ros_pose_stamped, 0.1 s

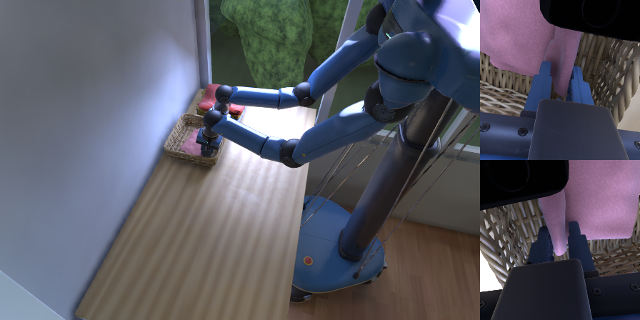R 631 -53 34, 20 9 -97, 98 2 21, 22. L 628 47 34, 21 -15 -97, -98 -2 -21, 22. Base. Camera 279 913 1036, 15 -64 -75, -97 -26 3
right_pose: {position: {x: 0.6305, y: -0.0531, z: 0.0339}, orientation: {x: 0.691, y: 0.714, z: 0.104, w: 0.041}}
right_gripper: {position: 0.0218}
left_pose: {position: {x: 0.6276, y: 0.0470, z: 0.0338}, orientation: {x: -0.704, y: 0.698, z: -0.128, w: 0.021}}
left_gripper: {position: 0.0224}
base: {forward: 0.0000, left: 0.0000, turn_left: 0.000}

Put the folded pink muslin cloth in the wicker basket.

right_pose: {position: {x: 0.6289, y: -0.0538, z: 0.0366}, orientation: {x: 0.692, y: 0.715, z: 0.095, w: 0.037}}
left_pose: {position: {x: 0.6259, y: 0.0463, z: 0.0364}, orientation: {x: -0.705, y: 0.698, z: -0.124, w: 0.012}}
base: {forward: 0.0000, left: 0.0001, turn_left: -0.001}
